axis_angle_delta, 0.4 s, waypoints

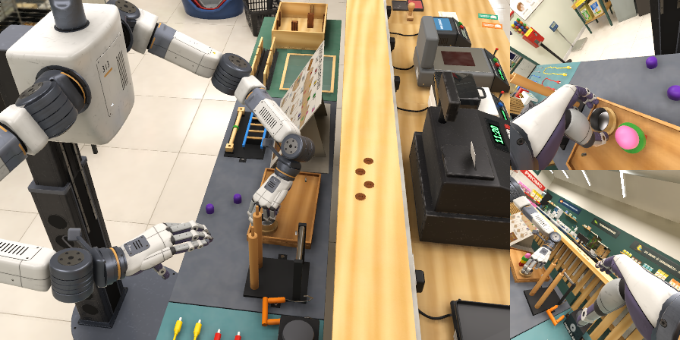R 399 -421 1112, 49 42 -77, 59 49 64, 96, tips 15 -12 123, 21 106 124, 4 106 125, -13 107 122, -28 104 102. L 512 -48 860, 1 0 -100, 64 77 0, 59, tips 15 -10 125, 24 -83 125, 7 -84 126, -10 -40 63, -21 -39 58. Camera 659 -1074 1887, -13 76 -64, 99 15 -2

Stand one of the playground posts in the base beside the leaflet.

right position: 0.0 0.0 0.0
left position: 0.3 -0.4 9.3; rotation: 0.00 -0.05 1.00 3.4; gripper: 5.5; thumb: 0.0 -0.6 0.0; index: 0.0 0.5 0.0; middle: 0.0 0.6 -0.1; ring: 0.0 0.0 0.3; little: 0.0 0.0 0.1
